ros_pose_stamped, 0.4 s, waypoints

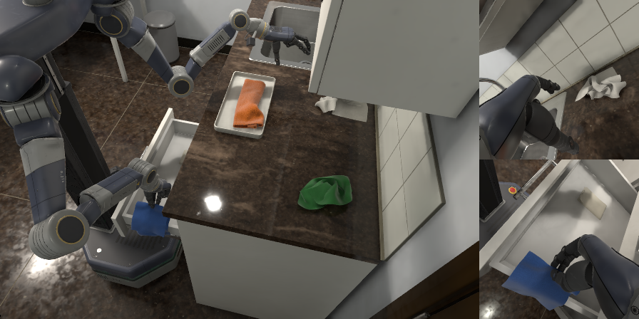R 264 -134 738, 0 -38 -93, 0 93 -38, 0, tips 17 42 123, 24 57 125, 6 55 125, -10 43 56, -22 42 51. L 633 419 1043, 49 9 -87, -85 -16 -50, 96, tips 15 12 123, 24 -104 125, 6 -106 125, -10 -41 65, -21 -39 59. Base. Camera 658 -655 1761, -11 61 -79, 97 23 3
right_pose: {position: {x: 0.2635, y: -0.1339, z: 0.7383}, orientation: {x: -0.002, y: 0.981, z: -0.192, w: 0.000}}
right_gripper: {position: 0.0000}
right_thumb: {thumb_x: 0.0174, thumb_y: 0.0419, thumb_z: 0.1230}
right_index: {index_x: 0.0236, index_y: 0.0568, index_z: 0.1255}
right_middle: {middle_x: 0.0063, middle_y: 0.0551, middle_z: 0.1247}
right_ring: {ring_x: -0.0101, ring_y: 0.0427, ring_z: 0.0556}
right_little: {little_x: -0.0219, little_y: 0.0417, little_z: 0.0511}
left_pose: {position: {x: 0.6325, y: 0.4195, z: 1.0435}, orientation: {x: -0.744, y: 0.617, z: -0.166, w: 0.199}}
left_gripper: {position: 0.0960}
left_thumb: {thumb_x: 0.0149, thumb_y: 0.0120, thumb_z: 0.1229}
left_index: {index_x: 0.0237, index_y: -0.1041, index_z: 0.1249}
left_middle: {middle_x: 0.0062, middle_y: -0.1063, middle_z: 0.1253}
left_ring: {ring_x: -0.0100, ring_y: -0.0406, ring_z: 0.0655}
left_little: {little_x: -0.0211, little_y: -0.0387, little_z: 0.0594}
base: {forward: 0.0000, left: 0.0000, turn_left: 0.000}

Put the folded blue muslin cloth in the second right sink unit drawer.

right_pose: {position: {x: 0.2630, y: -0.0941, z: 0.6989}, orientation: {x: -0.002, y: 0.985, z: -0.172, w: 0.000}}
right_thumb: {thumb_x: 0.0174, thumb_y: 0.0569, thumb_z: 0.1166}
right_index: {index_x: 0.0218, index_y: 0.0483, index_z: 0.1221}
right_middle: {middle_x: 0.0053, middle_y: 0.0479, middle_z: 0.1214}
right_ring: {ring_x: -0.0102, ring_y: 0.0429, ring_z: 0.0552}
right_little: {little_x: -0.0215, little_y: 0.0416, little_z: 0.0512}
left_pose: {position: {x: 0.6325, y: 0.4196, z: 1.0434}, orientation: {x: -0.744, y: 0.617, z: -0.166, w: 0.199}}
left_thumb: {thumb_x: 0.0146, thumb_y: 0.0126, thumb_z: 0.1228}
left_index: {index_x: 0.0239, index_y: -0.1058, index_z: 0.1241}
left_middle: {middle_x: 0.0063, middle_y: -0.1058, middle_z: 0.1252}
left_ring: {ring_x: -0.0100, ring_y: -0.0406, ring_z: 0.0656}
left_little: {little_x: -0.0208, little_y: -0.0388, little_z: 0.0595}
base: {forward: -0.0002, left: 0.0000, turn_left: 0.000}
